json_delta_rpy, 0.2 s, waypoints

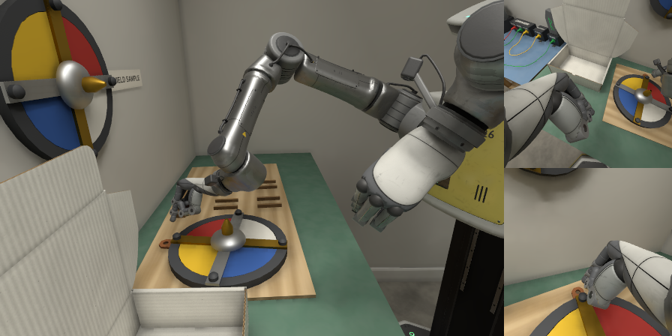R 765 -226 94, 56 0 -83, 43 -86 29, 0, tips 23 50 88, 19 52 134, 6 48 83, -11 44 73. L 486 123 243, -7 -59 -80, -89 -33 32, 0, tips 22 -48 87, 19 -52 135, 6 -47 80, -11 -43 72. Base. Camera 747 447 452, -26 -90 -34, -96 29 -4

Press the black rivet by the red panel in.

{"right": {"position": {"x": 0.2, "y": -0.2, "z": -2.5}, "thumb": {"thumb_x": 0.1, "thumb_y": -2.4, "thumb_z": -0.7}, "index": {"index_x": -0.4, "index_y": -1.0, "index_z": 0.2}, "middle": {"middle_x": 0.3, "middle_y": -1.4, "middle_z": -2.6}, "ring": {"ring_x": 0.1, "ring_y": -0.1, "ring_z": -1.2}}, "left": {"thumb": {"thumb_x": 0.0, "thumb_y": -0.7, "thumb_z": 0.3}, "index": {"index_x": 0.0, "index_y": 0.0, "index_z": 0.3}, "middle": {"middle_x": 0.0, "middle_y": 0.0, "middle_z": -0.1}, "ring": {"ring_x": -0.1, "ring_y": 0.0, "ring_z": 0.1}}}
